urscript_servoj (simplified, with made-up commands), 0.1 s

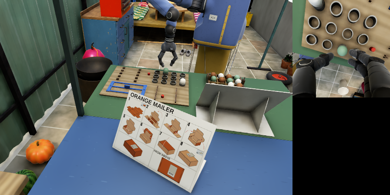R joints 118 47 -126 125 -67 6 -136, 625 -269 921, 1 1 -100, 49 -87 0, 44, tips 0 -34 177, 15 32 178, -15 32 178. Torso joints 667. Base. Camera 1977 147 1604, -75 -32 -59, -42 91 3
servoj([2.0521, 0.8157, -2.2009, 2.1757, -1.1652, 0.1111, -2.3755])
rq_move(182)
set_thumb([0.000, -0.034, 0.177])
set_index([0.015, 0.032, 0.178])
set_middle([-0.015, 0.032, 0.178])
set_torso([0.667])
set_base([0.000, 0.000, 0.0000])

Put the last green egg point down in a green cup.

servoj([2.0465, 0.8153, -2.2022, 2.1734, -1.1626, 0.1061, -2.3775])
rq_move(181)
set_thumb([0.000, -0.033, 0.177])
set_base([0.000, 0.000, 0.0004])
